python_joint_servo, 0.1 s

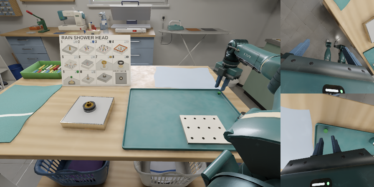R joints 89 82 -90 45 -89 89 -115, 344 -728 61, 1 0 -100, -98 21 0, 26. L joints 119 44 -98 87 -70 104 -136, 481 244 253, 0 0 -100, 0 -100 0, 110. Torso joints 376. Base. Head -35 36. Camera 101 -50 440, 67 -46 -59, -57 -82 0
right.servo_j([1.558, 1.425, -1.567, 0.781, -1.560, 1.561, -2.001])
right.gripper.move(0.026)
left.servo_j([2.075, 0.771, -1.702, 1.515, -1.220, 1.811, -2.378])
left.gripper.move(0.110)
torso.move(0.376)
base.move(0.000, 0.000, 0.000)
head.move(-0.602, 0.626)

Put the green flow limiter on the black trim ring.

right.servo_j([1.529, 1.418, -1.574, 0.766, -1.537, 1.533, -2.010])
